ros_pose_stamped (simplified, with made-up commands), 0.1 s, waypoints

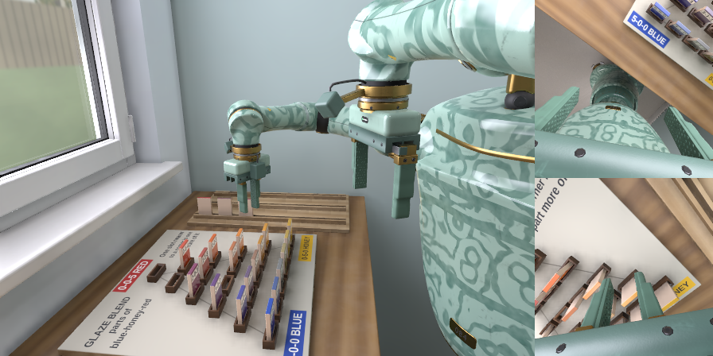R 430 -414 122, 1 0 -100, -86 -52 -1, 28. L 328 -14 275, 0 0 -100, -7 -100 0, 110. Base. Camera 611 428 466, -25 -92 -31, -96 28 -4
right_pose: {position: {x: 0.4299, y: -0.4144, z: 0.1215}, orientation: {x: -0.870, y: 0.492, z: -0.005, w: 0.005}}
right_gripper: {position: 0.0284}
left_pose: {position: {x: 0.3284, y: -0.0144, z: 0.2753}, orientation: {x: 0.999, y: -0.037, z: 0.000, w: 0.000}}
left_gripper: {position: 0.1100}
base: {forward: 0.0000, left: 0.0000, turn_left: 0.000}

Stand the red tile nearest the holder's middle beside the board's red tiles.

right_pose: {position: {x: 0.4215, y: -0.4709, z: 0.1209}, orientation: {x: -0.905, y: 0.425, z: -0.007, w: 0.000}}
left_pose: {position: {x: 0.3283, y: -0.0141, z: 0.2753}, orientation: {x: 1.000, y: -0.030, z: 0.002, w: 0.001}}
base: {forward: 0.0000, left: -0.0004, turn_left: 0.000}
